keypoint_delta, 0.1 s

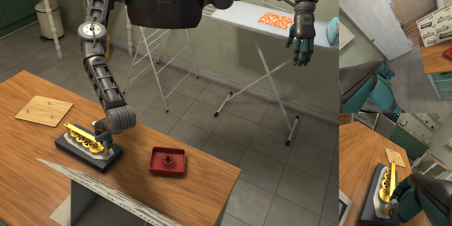R -202 804 696, 0 100 0, -64 0 77, 19, tips 15 31 124, 24 64 125, 6 64 125, -10 43 56. L 452 528 895, 0 100 0, 3 0 100, 96, tips 15 12 123, 21 -106 124, 4 -106 125, -13 -107 122. Base. Camera 906, 2 68 73, 100 -3 0

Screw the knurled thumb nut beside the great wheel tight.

R500500500498500498503500501t499499500i500501500m500502500r501499501 L500500500500500500500500500 B500500500
